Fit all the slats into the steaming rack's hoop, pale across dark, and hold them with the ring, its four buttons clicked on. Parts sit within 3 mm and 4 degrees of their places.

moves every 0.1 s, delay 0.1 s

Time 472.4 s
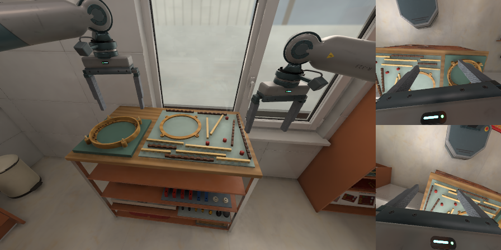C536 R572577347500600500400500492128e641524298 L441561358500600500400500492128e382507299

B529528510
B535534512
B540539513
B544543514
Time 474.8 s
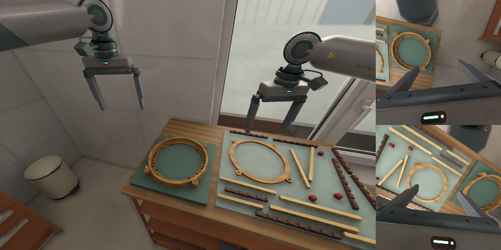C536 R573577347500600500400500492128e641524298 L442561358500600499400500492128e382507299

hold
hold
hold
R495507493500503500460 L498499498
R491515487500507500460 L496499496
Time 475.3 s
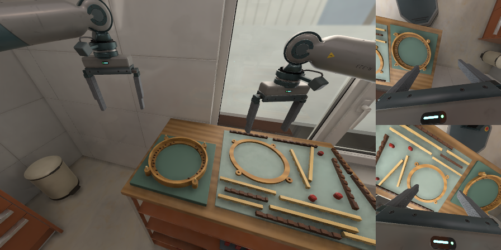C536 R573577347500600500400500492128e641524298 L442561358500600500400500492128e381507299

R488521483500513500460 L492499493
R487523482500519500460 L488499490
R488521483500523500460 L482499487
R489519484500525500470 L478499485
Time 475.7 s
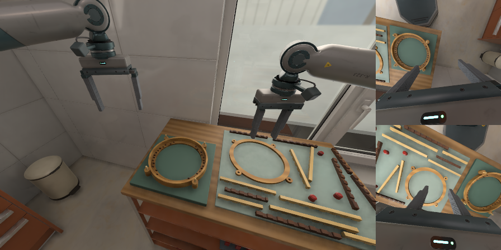C536 R569584342500600500400500507041e642526299 L439561356500600500400500492128e378508297

R490517486500526500500e499501502 L475499483
R490517486500526500500e498499502 L474499481
R490517486500525500500 L473499481
R490517486500525500500 L473500480
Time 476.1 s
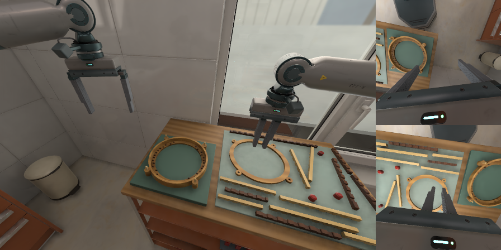C536 R566590337500600500406500535022e641526299 L431561351500600500400500492128e371509291

R490516486500525500500 L473500481
R491517487500526500500 L473500481
R491516487500526500500 L472499481e480505479
R490517486500525501500 L472499480
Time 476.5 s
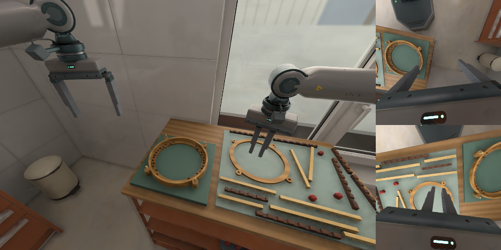C536 R563597333501600500422501563022e641527300 L422561344501600500400501492128e364512284

R490517486500525501500 L473499480
R490517486500525500500 L473499480
R491517486500526500500e495501506 L473500481
R491516487500526500500e495500506 L473499481
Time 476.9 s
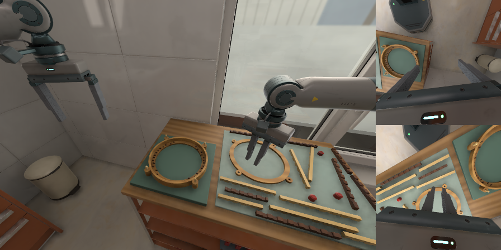C536 R560602329500600500440501580022e640528302 L414561339501600500400501492128e358514277

R491516487500526500500 L473499480
R491517487500525500500 L473499480
R492517487500525500500 L473499480
R492518488500525500500 L473499481
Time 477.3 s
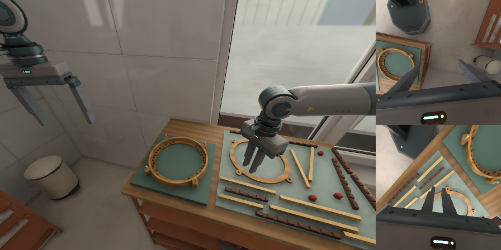C536 R557607325501600500466501594022e638529304 L405561333501600500400501492128e352517269

R492519488500526501500 L473499481
R493519489500526500500e494506509 L474499481
R493519489500526500500e494506509 L474499481
R493521489500525500500e493506510 L476499482
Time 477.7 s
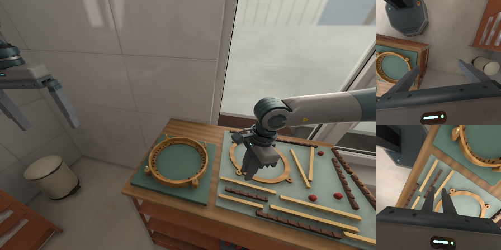C536 R555613322500600500494501600022e636531307 L397561327501600500400501492128e347521262

R493527489500525500500e493510511 L478500484
R493532489501523500500 L483500486
R495533492501517500500 L488499490
R497529494500510501500 L492499493
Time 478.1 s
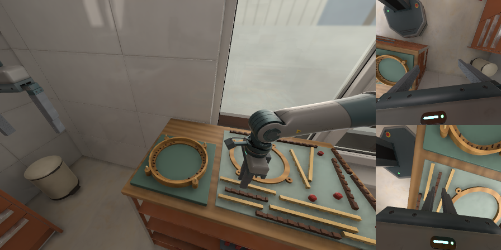C536 R553622319501600500521500598022e634535311 L390561322501600500400501492128e345524256

R499519497
hold
R501503499 L500499498
R500500499501500500500
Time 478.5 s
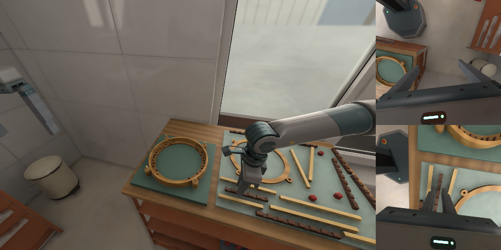C536 R552629318500600499527501596022e633538312 L388561321500600500400500492128e344525255

hold
hold
hold
hold
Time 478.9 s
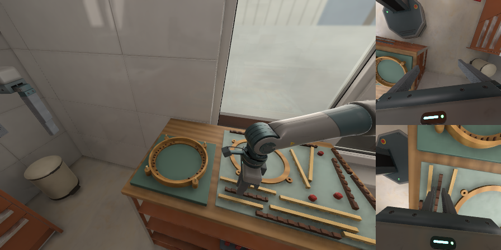C536 R552629318500600500527500596022e633538312 L388561321500600500400500492128e344525255

hold
R501499499 L501498498
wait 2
R501506499
R501513500500501500500
R501518500
R501517500
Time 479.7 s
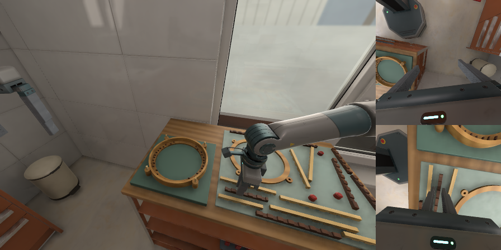C536 R552631318500600500527500596022e633540313 L388561321500600500400500492128e344525255

R501511499
hold
hold
R500500499
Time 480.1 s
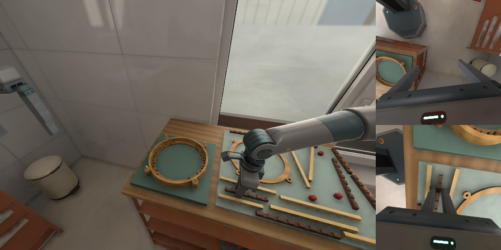C536 R552635318500600500527500596022e633542313 L388561321500600500400500492128e344525255

R500500499500500500479 L501499499
hold
hold
hold
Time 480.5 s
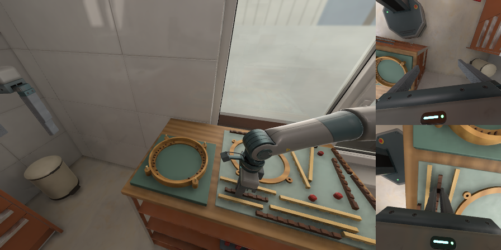C536 R552635318500600500527500596012e633542313 L388561321500600500400500492128e344525255

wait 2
R501487500e501490498
R499474500e500481497
R489458502e491471502
R475450504e478466511
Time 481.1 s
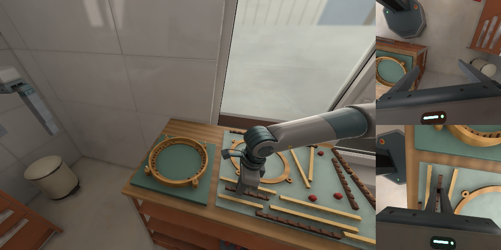C536 R550627318500600500527500596012e632538312 L388561321500600500400500492128e344525255

R457453509e460466524
R444463512e445470533
R434476514e435478538
R430484515500499500500e430486538
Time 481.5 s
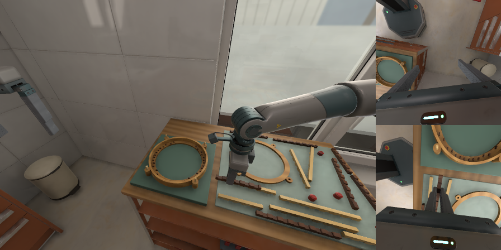C536 R533615323501600500527500596012e617527321 L388561321500600500400500492128e344525255

R428490516e428492535
R428492516e428494530
R427493516e429495525
R427494515e429498521
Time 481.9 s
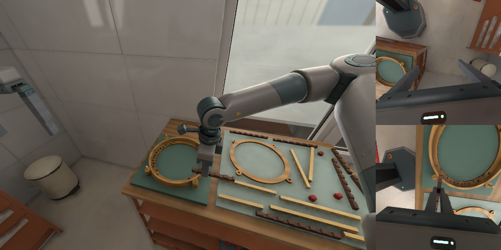C536 R512613327501600499527500596012e594524332 L388561321500600500400500492128e344525255

R427495515e430500517
R429498515e431505514
R433508515e435511511
R441519513e441518509
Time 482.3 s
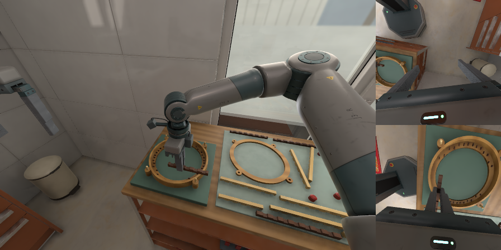C536 R489613332502600499527500596012e571525336 L388561321500600500400500492128e345525255

R459526509e458521507
R477526505e474519505 L502498499
R492519502
hold
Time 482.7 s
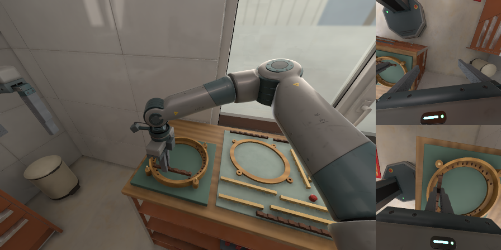C536 R478620335501600500527500596012e560530338 L389561321500600500400500492128e345524255

R501503499500499501500
hold
hold
hold
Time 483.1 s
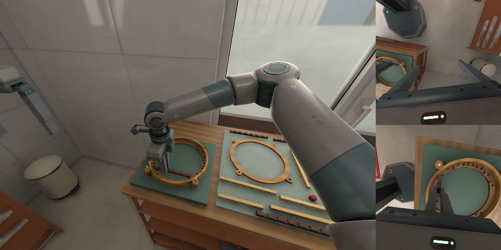C536 R478621335500600500526500597012e560531338 L389561321500600500400500492128e345524255

R501500500
R500502501
R499504501
R499506501
R500506500
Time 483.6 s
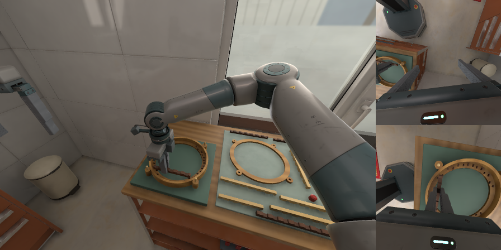C536 R478622335500600500526500597012e559532338 L389561321500600500400500492128e345524255

R501506499
R501506498
R501507498
R501507498
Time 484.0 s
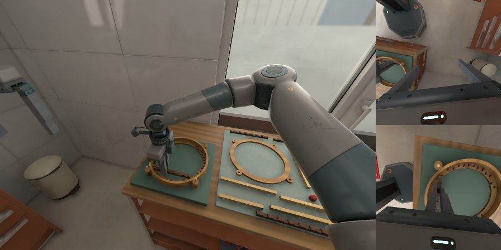C536 R478625335500600500526500597012e559533339 L389561321500600500400500492128e345524255

R501507498
R501507499
R501507499
R501506499
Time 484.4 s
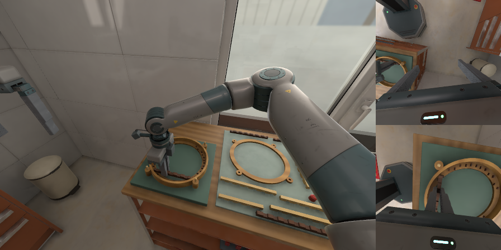C536 R478627335500600500526500597012e559535339 L389561321500600500400500492128e345524255

R501504499
R501502499
hold
hold
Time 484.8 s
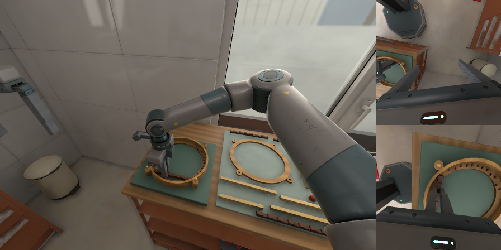C536 R478629335500600500526500597012e559536339 L389561321500600500400500492128e345524255

hold
R501499499500500500510
hold
hold
hold
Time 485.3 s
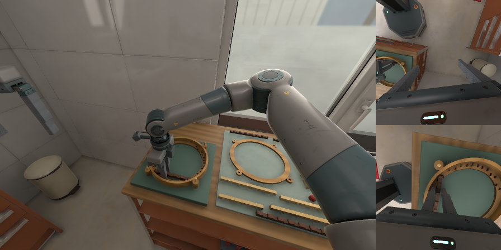C536 R478629335500600500526500597022e559536339 L389561321500600500400500492128e345524255

R501494499
R501483500
R508471504
R521461512
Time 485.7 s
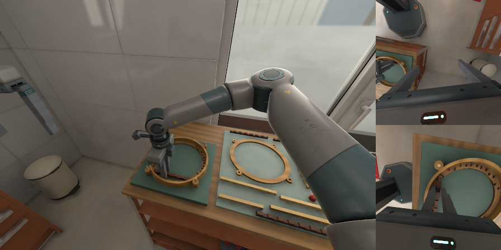C536 R478625335500600500526500597022e560533339 L389561321500600500400500492128e345524255

R536462521
R550471529
R558484535e554494493
R562493538
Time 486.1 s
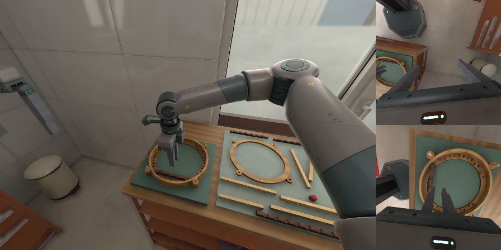C536 R491615344500600500526500597022e574529337 L389561321500600500400500492128e345524255

R563498539
R563500538
R564501538
R564501538
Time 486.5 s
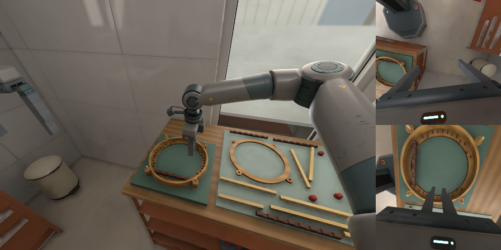C536 R513615358500600499526501597022e591530334 L388561321500600500400500492128e344524255

R564502538e541507487
R564502538
R564502538
R564501539501501500500
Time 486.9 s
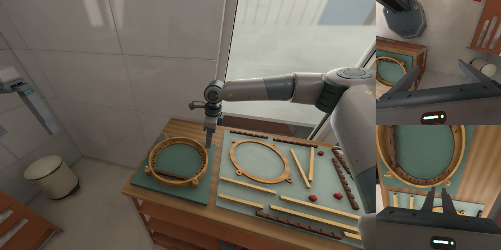C536 R533616371500600499526501597022e605533330 L388561321500600500400500492128e344525255

R564501539
R564501539
R563501538e519508491
R563501538e514506493
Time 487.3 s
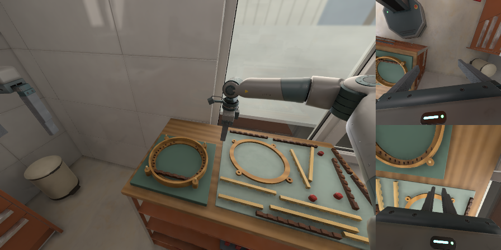C536 R551616382499600499526501596022e614536326 L388561321500600500400500492128e344525255

R563501538
R564501538
R564502538
R563504538
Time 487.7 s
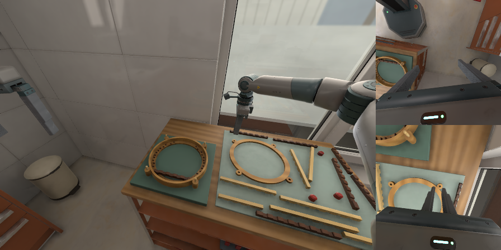C536 R571617395499600499526501596022e617539324 L388561321500600500400500492128e344525255

R560510536
R555521533
R544528526
R528530517
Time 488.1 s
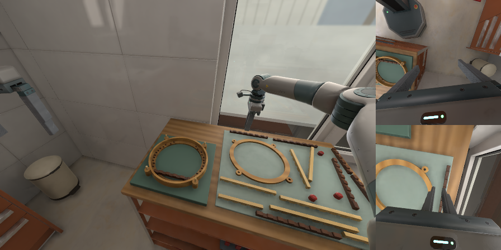C536 R589622407499600499526501596022e615545326 L388561321500600500400500492128e344525255

R514525508
hold
hold
hold
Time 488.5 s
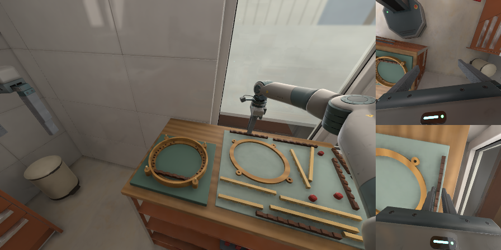C536 R592629409500600500526500596022e614549327 L388561321500600500400500492128e344525255

R500500499
hold
R500500499
R499505500
R499512500500501500500
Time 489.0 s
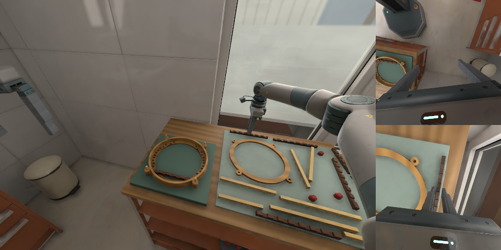C536 R592629409500600500526500596022e614549327 L388561321500600500400500492128e344525255

R499516500
R499516499
R500511499
hold
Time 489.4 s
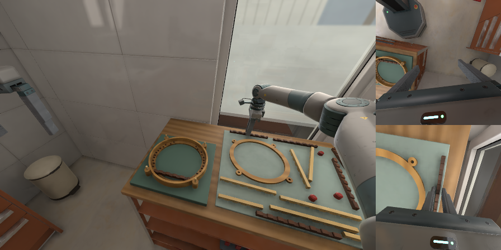C536 R592634409500600500527500596022e613552328 L388561321500600500400500492128e344525255

hold
hold
R500500499500500500479
hold
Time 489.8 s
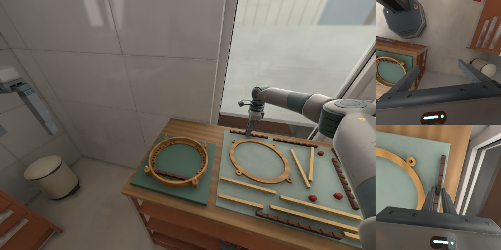C536 R592635409500600500527500596011e613552328 L388561321500600500400500492128e344525255

hold
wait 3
R500487498
R496476497
R479470491
